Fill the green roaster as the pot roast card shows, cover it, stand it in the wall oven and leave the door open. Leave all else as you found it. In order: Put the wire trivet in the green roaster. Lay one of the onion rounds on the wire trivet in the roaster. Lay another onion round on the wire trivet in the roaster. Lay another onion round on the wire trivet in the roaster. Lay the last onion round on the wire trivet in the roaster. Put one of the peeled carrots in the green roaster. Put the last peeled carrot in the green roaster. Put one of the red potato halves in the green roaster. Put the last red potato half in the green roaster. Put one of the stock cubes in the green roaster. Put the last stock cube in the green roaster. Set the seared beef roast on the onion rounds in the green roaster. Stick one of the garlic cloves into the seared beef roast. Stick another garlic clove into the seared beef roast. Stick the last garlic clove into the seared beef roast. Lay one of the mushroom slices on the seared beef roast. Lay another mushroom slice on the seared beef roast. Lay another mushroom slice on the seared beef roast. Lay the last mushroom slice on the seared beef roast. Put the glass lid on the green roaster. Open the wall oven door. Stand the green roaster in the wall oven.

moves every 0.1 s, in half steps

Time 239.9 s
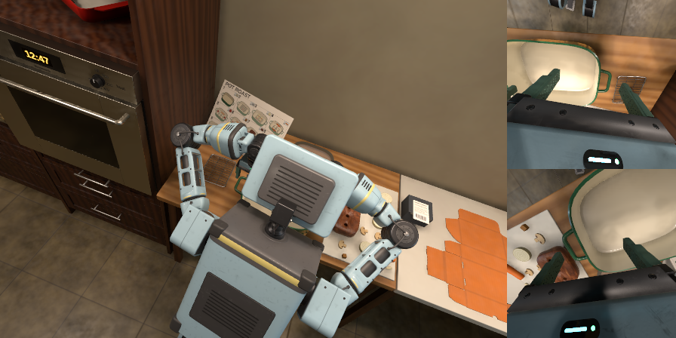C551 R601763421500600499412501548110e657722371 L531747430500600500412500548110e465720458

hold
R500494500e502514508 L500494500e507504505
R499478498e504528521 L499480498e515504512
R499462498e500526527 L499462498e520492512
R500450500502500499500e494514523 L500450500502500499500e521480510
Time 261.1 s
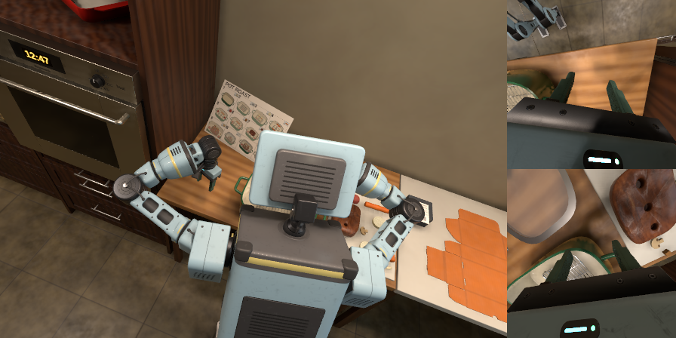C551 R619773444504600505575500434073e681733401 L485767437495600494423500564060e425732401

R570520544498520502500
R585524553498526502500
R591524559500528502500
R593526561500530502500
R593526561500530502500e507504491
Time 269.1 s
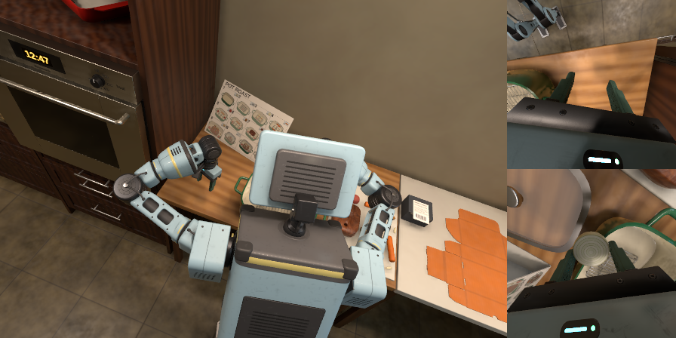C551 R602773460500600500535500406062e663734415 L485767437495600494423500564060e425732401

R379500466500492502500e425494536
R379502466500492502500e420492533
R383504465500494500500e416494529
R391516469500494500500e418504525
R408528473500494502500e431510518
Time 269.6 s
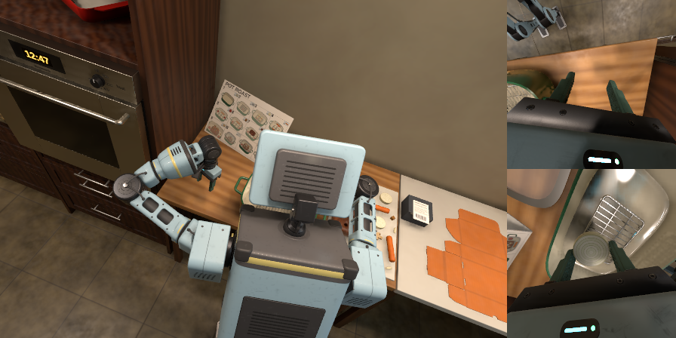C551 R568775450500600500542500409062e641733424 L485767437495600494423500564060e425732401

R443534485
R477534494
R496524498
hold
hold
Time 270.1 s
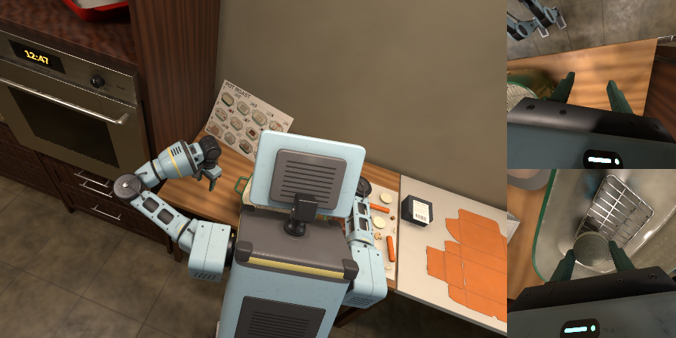C551 R563781448500600500542500409062e635736425 L485767437495600494423500564060e425732401

R500512500
R500528500
R500554502500498498500
R500572502
R500572500
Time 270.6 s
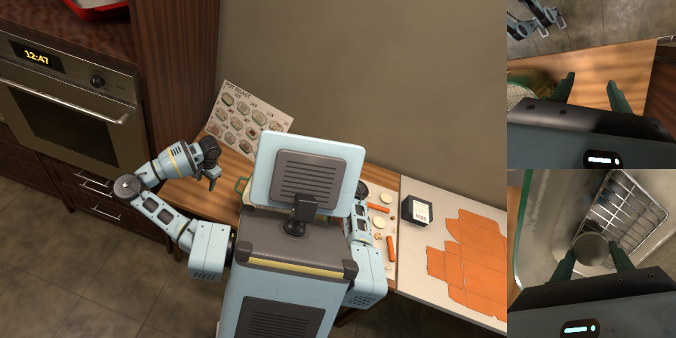C551 R562793449500600500543500410062e635742425 L485767437495600494423500564060e425732401

R500558500
R500538500
R500522500500500500509
R500510500
hold
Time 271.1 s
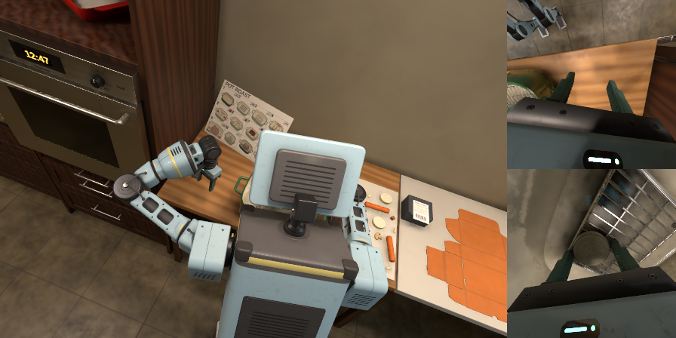C551 R563801449500600500543500410071e635747425 L485767437495600494423500564060e425732401

hold
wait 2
R500482500
R502462500
R510434501e508458501
R520414502
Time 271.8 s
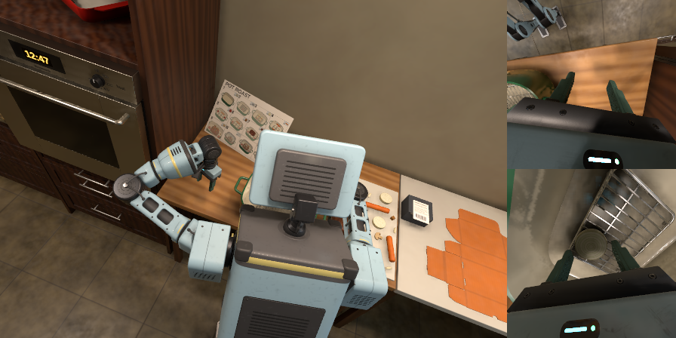C551 R563796449500600500543500410071e636743425 L485767437495600494423500564060e425732401

R543402507
R569412508500500500515
R595434510
R609462513
R620486514e591492462
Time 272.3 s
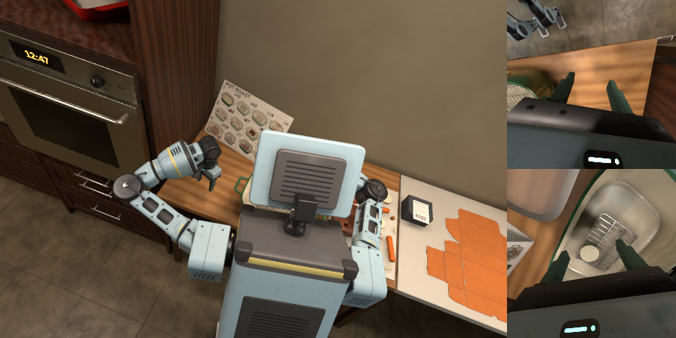C551 R580774451500600501543501410086e652734420 L485767437495600494423500564060e425732401

R620500514
R622506516
R622510516
R622510514
R622510514e562504449
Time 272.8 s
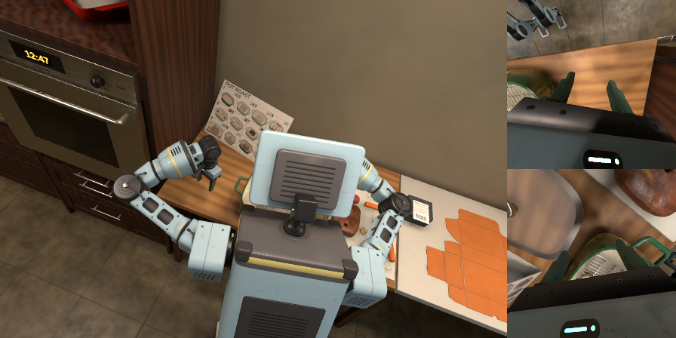C551 R616775455500600500543500410086e674736407 L485767437495600494423500564060e425732401

R622508516e556500449
R620508516e550504450
R622510514500498500500e542506454
R620508514e535502459
R622510514e529504464
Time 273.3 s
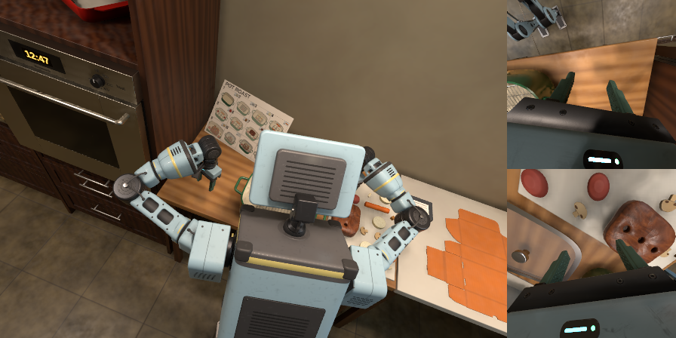C551 R648777459500600500544500410086e687737394 L485767437495600494423500564060e425732401

R622508514e525502466
R620510514e518502476
R620508514e513498483
R622508514
R622508514
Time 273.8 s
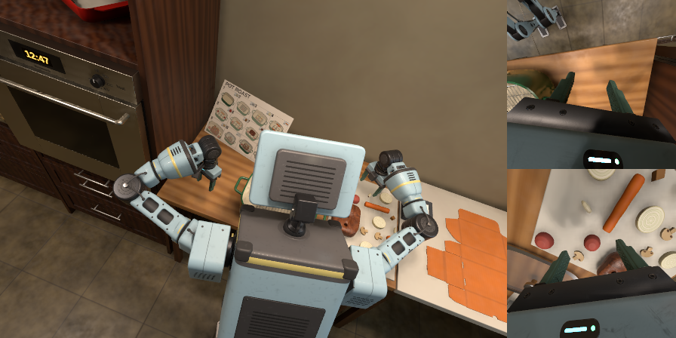C551 R681779463500600500544501410086e692737388 L485767437495600494423500564060e425732401

R620510516
R618512516
R606524515
R589534513
R555538508500498498500
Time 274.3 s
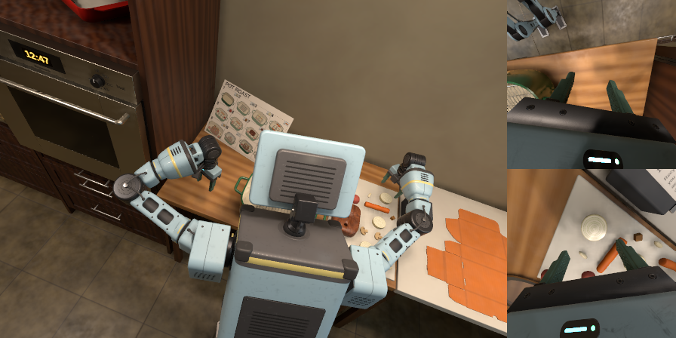C551 R709784466499600500544501410086e688738394 L485767437495600494423500564060e425732401

R520534504
R502522504
hold
hold
hold
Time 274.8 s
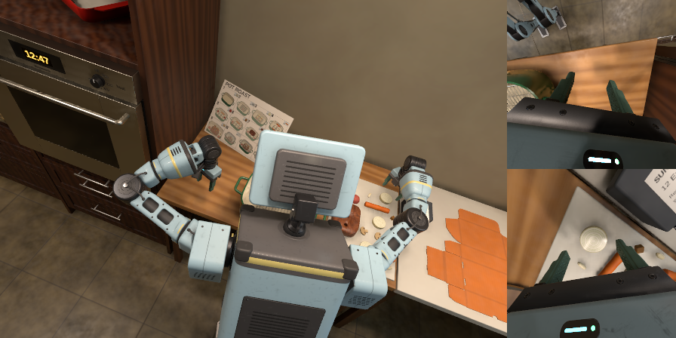C551 R714789467500600500545500411086e687740395 L485767437495600494423500564060e425732401

R498512498500502500497
R498526498
R498548496500500500497
R498560496e505520492
R498554494500500500497
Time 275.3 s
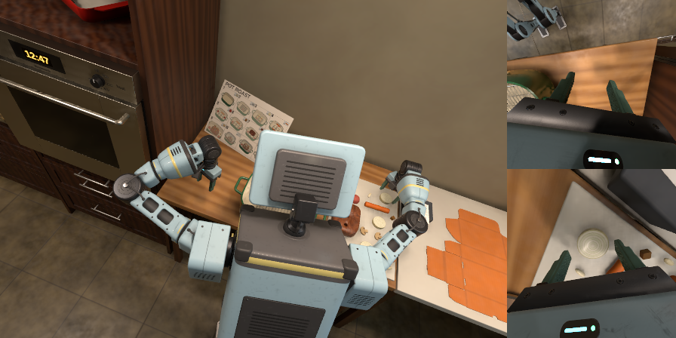C551 R713799467500600500544500410081e688744394 L485767437495600494423500564060e425732401

R498534496
R498518498500500500497
hold
hold
R500498500500500500497
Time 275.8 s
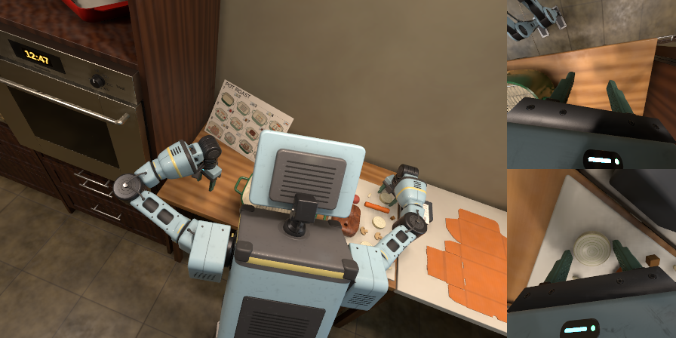C551 R713803466500600500544500410075e688745393 L485767437495600494423500564060e425732401

hold
R500500500500500500497
hold
R500500500500500500497
hold
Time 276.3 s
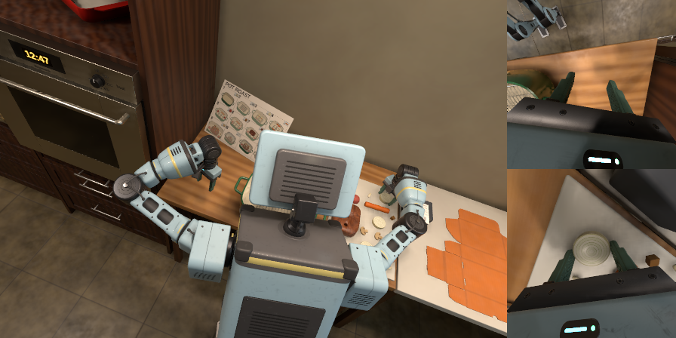C551 R713803466500600500544500410066e688745393 L485767437495600494423500564060e425732401

R500500500500500500497
hold
R500500500500500500497
hold
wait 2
R498484500
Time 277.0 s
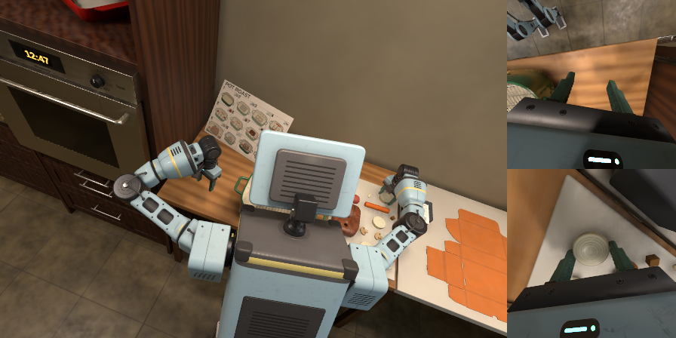C551 R713803466500600500544500410062e688745393 L485767437495600494423500564060e425732401

R490466499
R463450493500498500500
R431446486500496500500
R404448482500496500500
R390456479498494500500e516484475
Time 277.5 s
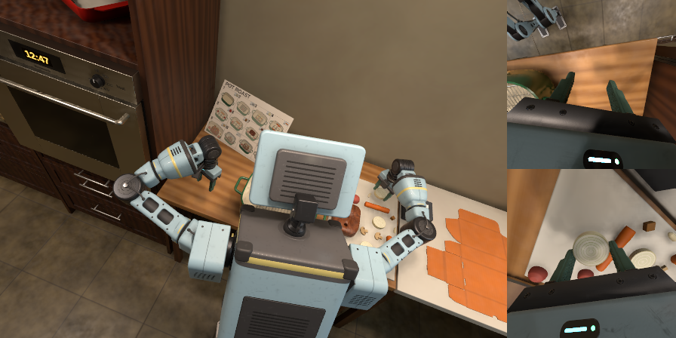C551 R699791464501600501546500411062e692742387 L485767437495600494423500564060e425732401

R384462477498494502500e511482483
R380464478498494502500
R380466478498494502500
R380466478500492502500
R380470478500494502500
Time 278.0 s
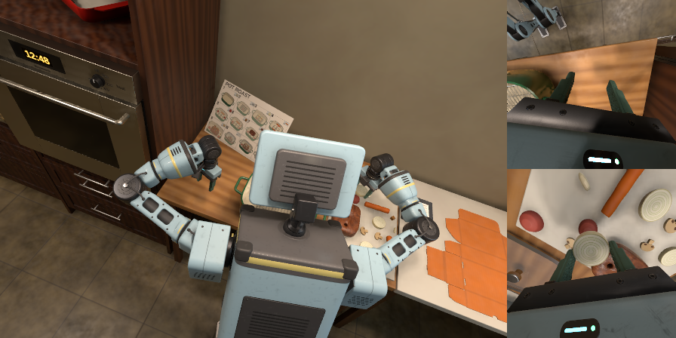C551 R665781457500600501552500415062e693739386 L485767437495600494423500564060e425732401

R378472478498494500500
R376474478498494500500e475488536
R376478478500492502500e469488543
R378480476500492502500e466488545
R378484476498494500500e454492554
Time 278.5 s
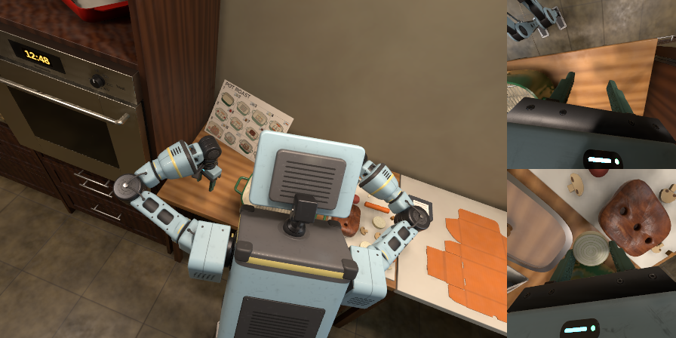C551 R635776451500600500557500418062e686737396 L485768437495600494423500564060e426733401

R378482478500494500500e446488557
R376490476498492502500e440490557
R378496478498492502500e434494558
R378502478500494500500e428496556
R384524477500494500500e424506552
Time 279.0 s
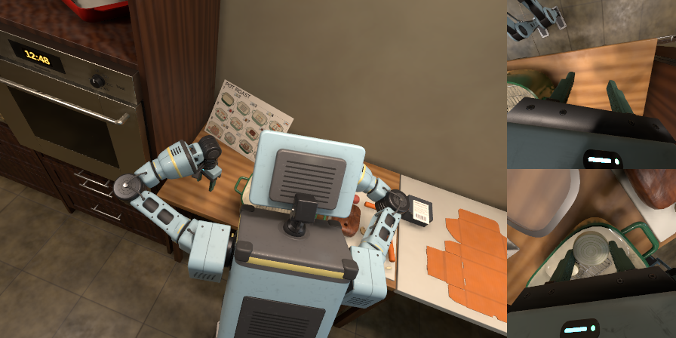C551 R603773445500600500561499421062e669734411 L485767437495600494423500564060e425732401

R392546479500494502500e429518544
R416580485500496502500
R443596491
R469596494500498500500
R488580497
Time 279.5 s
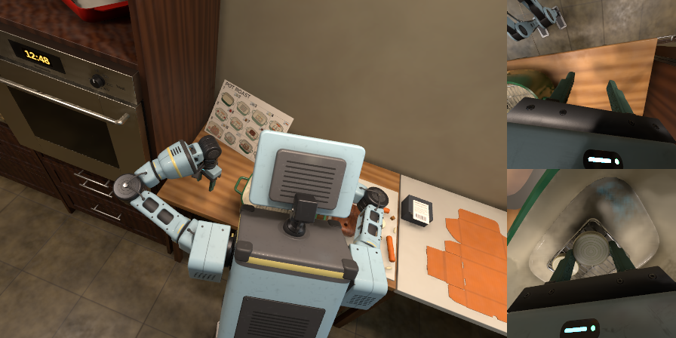C551 R582795441500600499564499423062e656744419 L485767437495600494423500564060e425732401

R496554498
R500528500500500502509
R500510502
hold
R502500500
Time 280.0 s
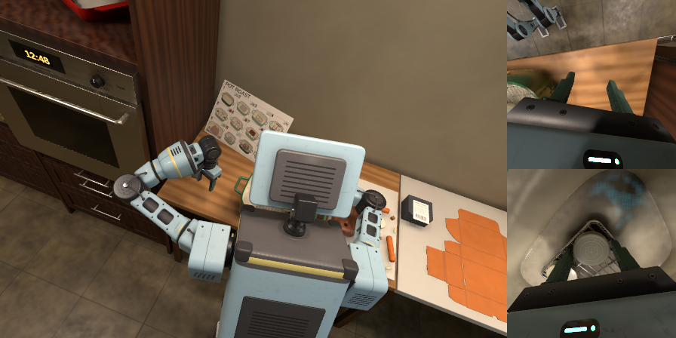C551 R582801441499600499564500423071e656749418 L485767437495600494423500564060e425732401

hold
R500500500
hold
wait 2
R500484500
R502464500
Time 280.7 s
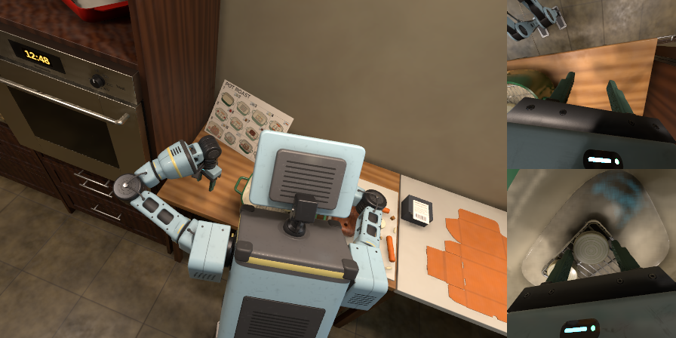C551 R582799441499600500564500423071e656748418 L485767437495600494423500564060e425732401

R508436499e504460502
R516414497e514448497
R536402495500502500500e529446488
R558408493500504500515
R584428491500506498500
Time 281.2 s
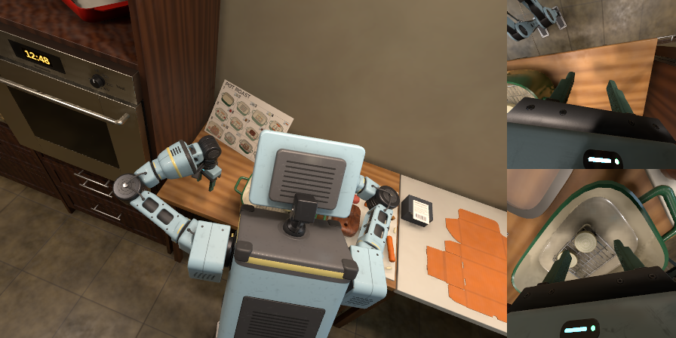C551 R592776440499600500563501422086e662736416 L485767437495600494423500564060e425732401

R603450490500506498500e580462445
R615476489498506500500e589466431
R617492486498508500500
R617506486500508500500
R617510488500508500500
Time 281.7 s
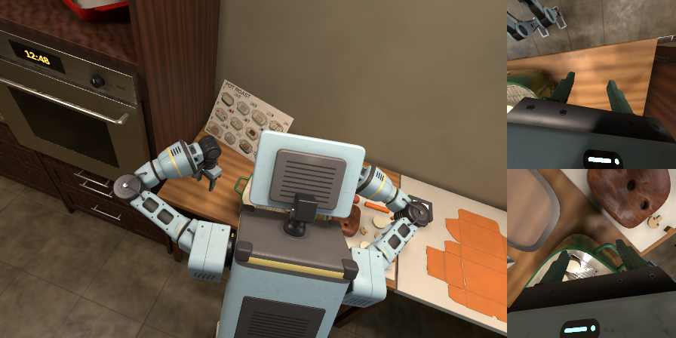C551 R623772437499600500557501418086e684732398 L485767437495600494423500564060e425732401

R619514486500508498500
R617516486500508498500e555510415
R617522486500506498500e547510416
R615526489500506500500e538510421
R615530489500508500500e534510419
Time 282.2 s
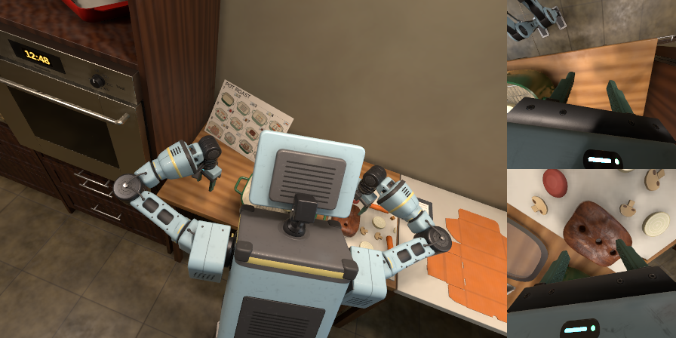C551 R654778434500600500552500415086e699736375 L485767437495600494423500564060e425733401

R615530489500508498500
R613534487500506498500
R611536487500506500500
R605534489500508500500
R598532490
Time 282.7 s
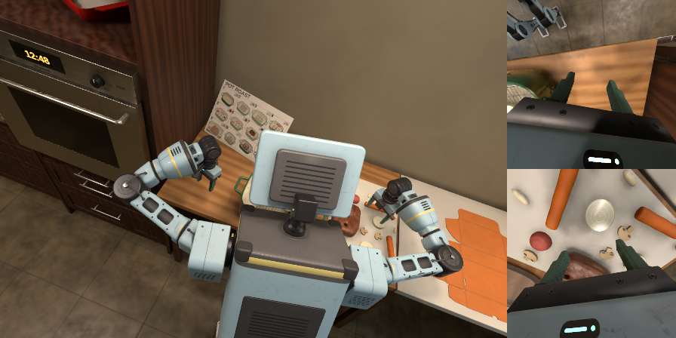C551 R684787430500600500546500411086e704738358 L485767437495600494423500564060e425732401

R572522492500504498500
R544514494
R520506498
hold
hold
hold
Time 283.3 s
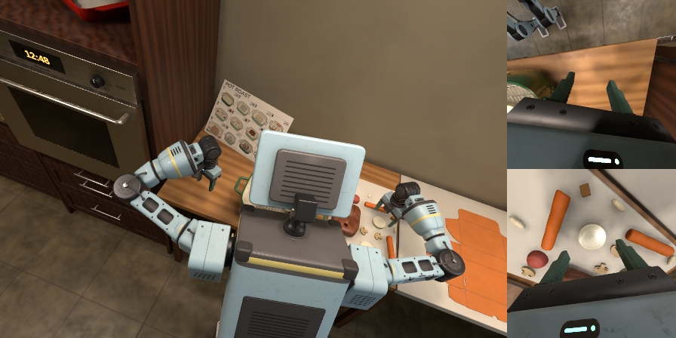C551 R692790429500600500545500411086e704739354 L485767437495600494423500564060e425732401

R500512500500502500497
R502526500
R504546500500502500497
R506558500
R504554500500500500497
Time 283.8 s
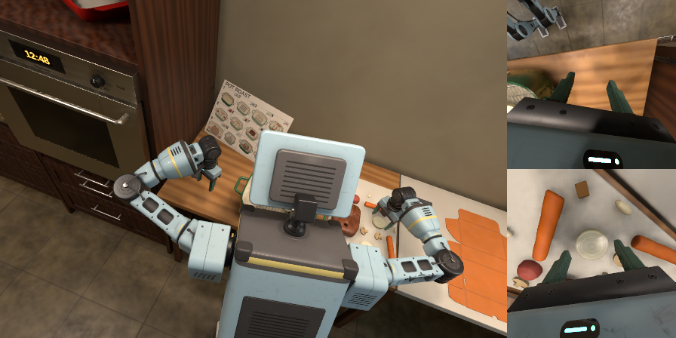C551 R693800429500600500544500410077e704741354 L485767437495600494423500564060e425732401

R502536500
R502516500502500500497
hold
R500500500
R500500500500500500497
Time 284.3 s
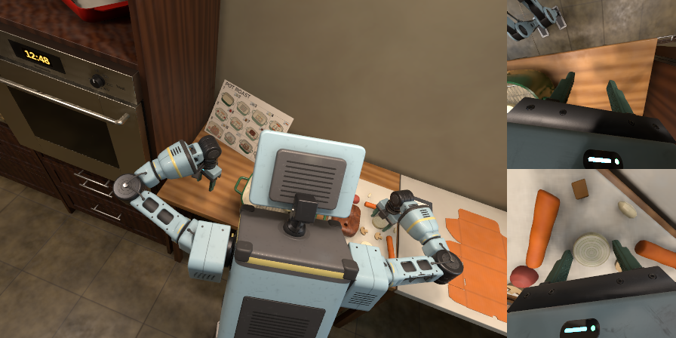C551 R694803429500600500544500410071e704742353 L485767437495600494423500564060e425732401

hold
R500500500500500500497
hold
R500500500500500500497
hold
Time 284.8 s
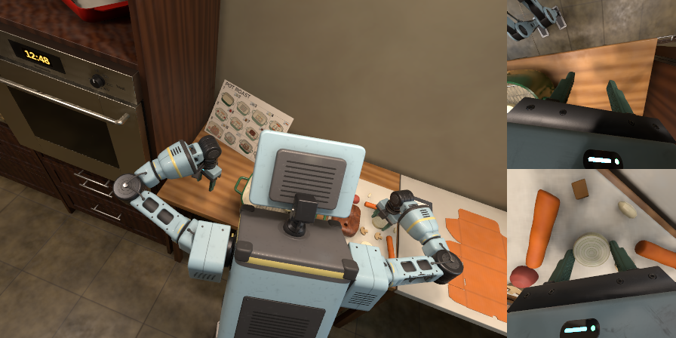C551 R694803429500600500544500410063e704742353 L485767437495600494423500564060e425732401

R500500500500500500497
hold
R500500500500500500497
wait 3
R498484500
R496464500
R488434501
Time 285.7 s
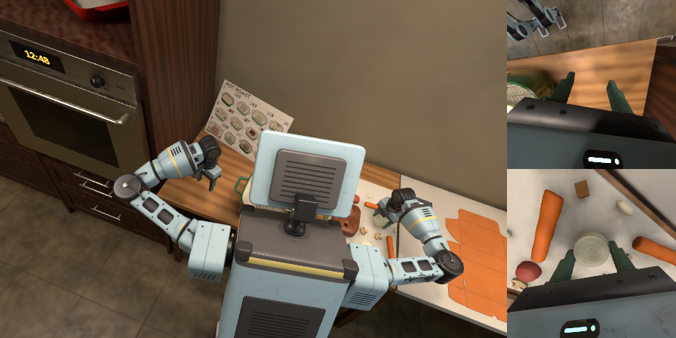C551 R693800429500600500544500410062e704741353 L485767437495600494423500564060e425732401

R474414500
R446410500
R420420503
R398442504e493488541
R386462503e492486547
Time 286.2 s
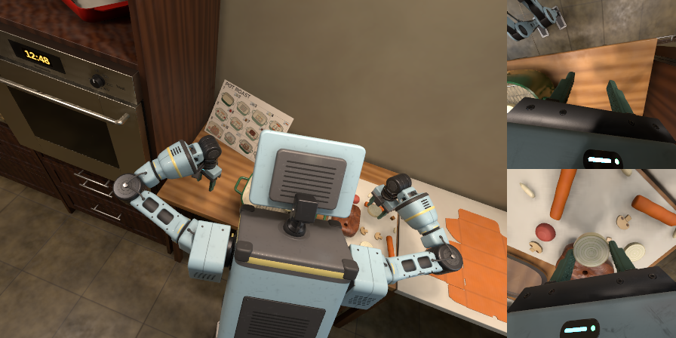C551 R674778430501600501544500410062e703738359 L485767437495600494423500564060e425732401

R380478502
R378484502
R378486504
R378490502
R378492502500502502500e459488584
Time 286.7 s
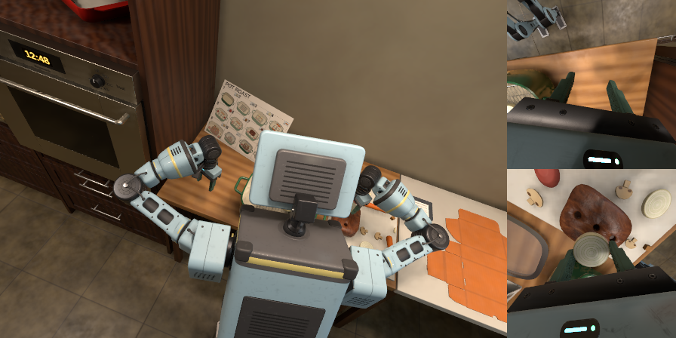C551 R641774430501600500544500410062e697736377 L485767437495600494423500564060e425732401

R378494502e451486586
R378496502e445488587
R378500502e433492590
R378498504e425490586
R376504502e413494585
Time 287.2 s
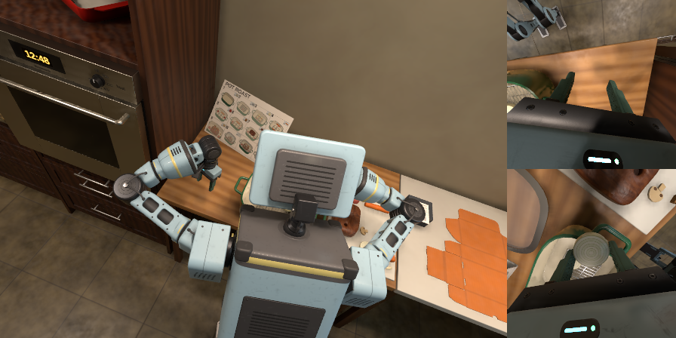C551 R612774431500600500543500410062e681733401 L485767437495600494423500564060e426732401

R378506502e406492578
R378508502
R378510504
R378514502
R382524502
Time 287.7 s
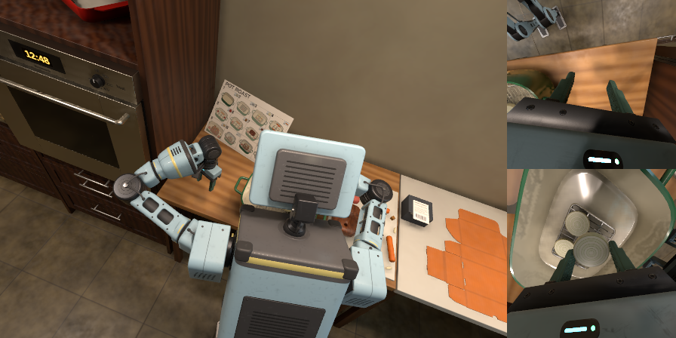C551 R575777432500600500543500410062e654732420 L485767437495600494423500564060e426732401

R390538501e396514535
R408566502e416526523
R430586504e439540513
R460588503e464546507
R484576501e488542501
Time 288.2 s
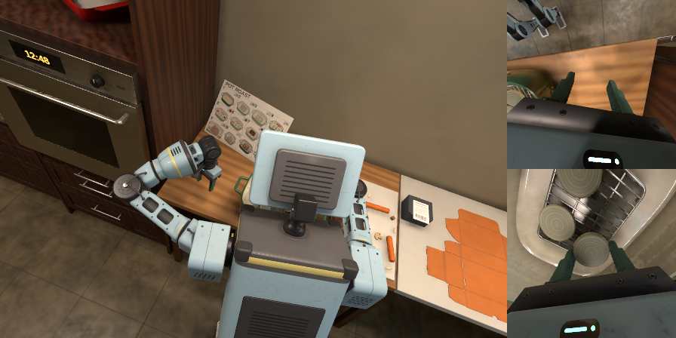C551 R556796432500600500543500410062e633740425 L485768437495600494423500564060e425732401

R498552500
R500526502500500502509
R502514500
hold
hold
hold
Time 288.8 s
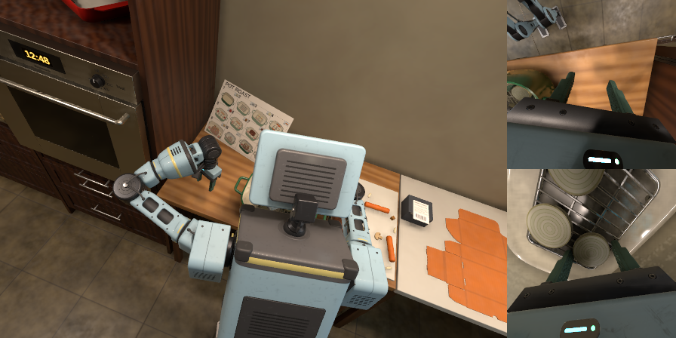C551 R556801432499600500543500410071e633744425 L485767437495600494423500564060e425732401

hold
R500482500
R500460500
R506426500
R516404495500500500515
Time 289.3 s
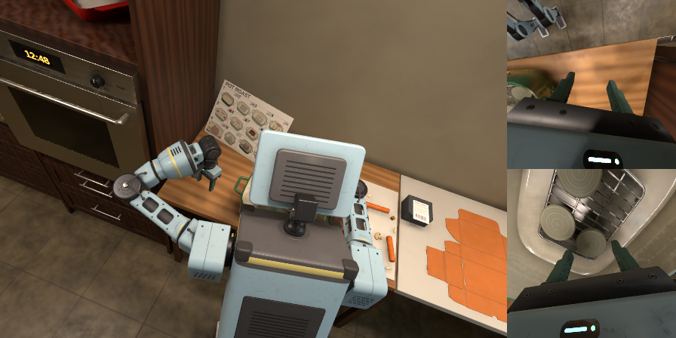C551 R557790432499600500543500410071e634740425 L485767437495600494423500564060e425732401

R547406484498500504500
R582428473497500506500e589466479
R608454465495500508500e617484464
R617474460495500508500e624504452
R621486460495500508500e627512437
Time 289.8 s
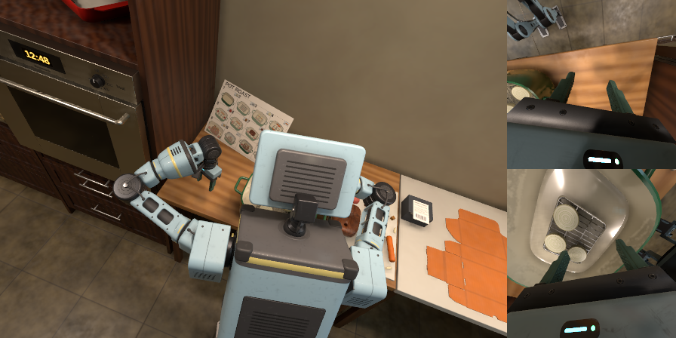C551 R582775424493600498543501410086e657734418 L485767437495600494423500564060e425732401

R623492460493500509500e628514421
R623494460493500509500e625514406
R623498460493498509500e616518392
R623502460495498508500e606516377
R623504460495500508500e597512362
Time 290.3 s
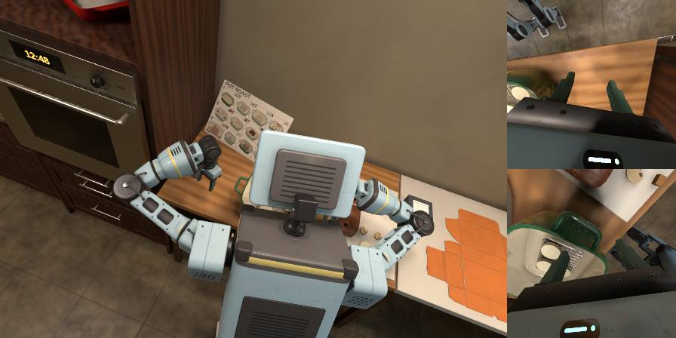C551 R611774414485599493544501410086e689737392 L485767437495600494423500564060e425732401

R623508458493500509500e578508355
R621512458493500509500e564508348
R621514460495500508500e546500348
R621518460495498508500e528494353
R621520460495498508500
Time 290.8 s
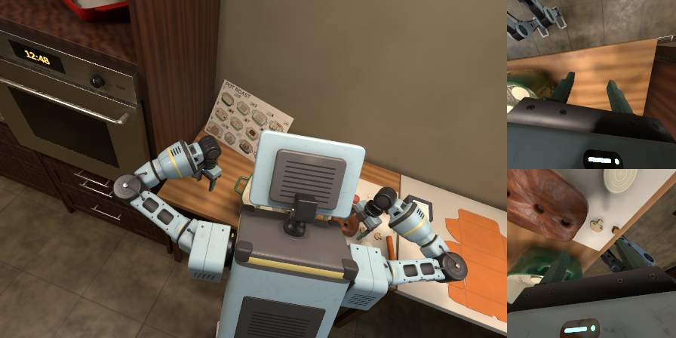C551 R646777402475596488544500410086e705738351 L485767437495600494423500564060e425732401

R619522460495500508500
R609532463495500506500
R592540468497500506500
R555544483
R520540494
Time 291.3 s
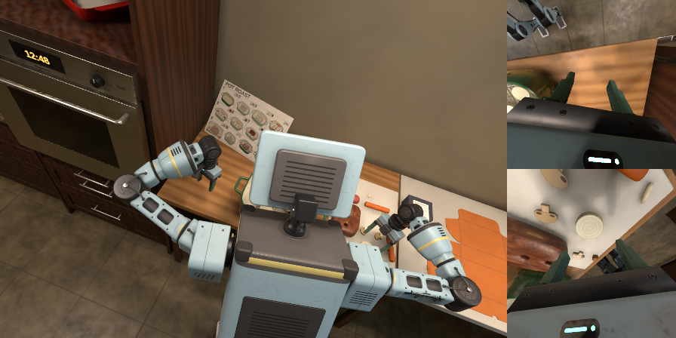C551 R669787395469594485544501410086e704735328 L485767437495600494423500564060e425732401

R500524500
hold
hold
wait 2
R500500502
hold
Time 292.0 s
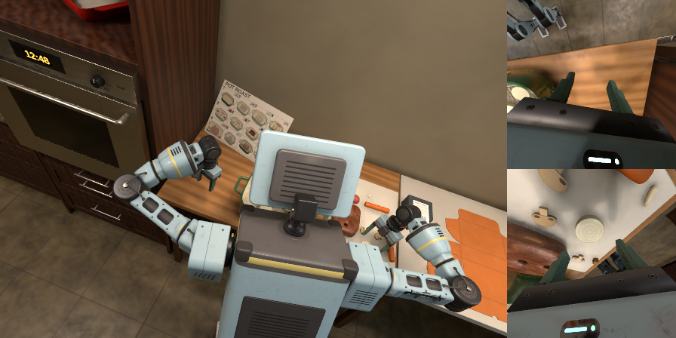C551 R669789395470594486544500410086e704735328 L485767437495600494423500564060e425732401

R498500502
hold
hold
hold
R500512500498498500497
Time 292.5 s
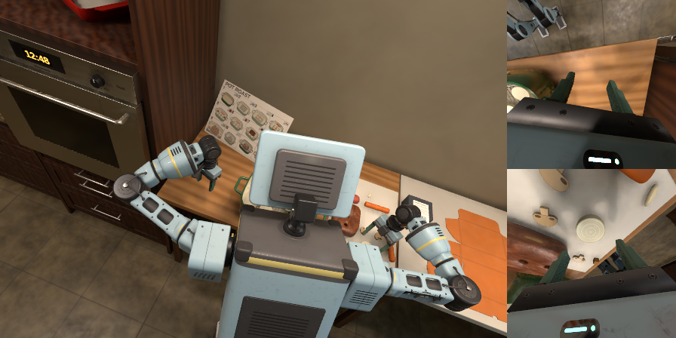C551 R668789395470594485544500410086e704735329 L485767437495600494423500564060e425732401

R500526498
R500546498500500500497
R502560498500500500500
R500554500500500500497
R500536500
